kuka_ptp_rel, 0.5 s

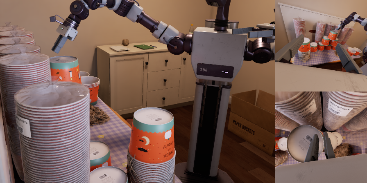R joints -8 124 3 72 -63 14 -58, 468 -714 1154, 43 -39 -82, -59 -81 8, 16. L joints 155 75 -121 144 -12 2 -59, 392 89 1291, 47 -88 -7, -88 -47 -5, 104. Torso joints 668. Camera 1523 16 1444, -89 -27 -36, -30 95 3

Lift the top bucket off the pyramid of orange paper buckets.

R: PTP_REL {A1 1.22, A2 -2.25, A3 -1.00, A4 2.80, A5 0.76, A6 -2.86, A7 0.83}
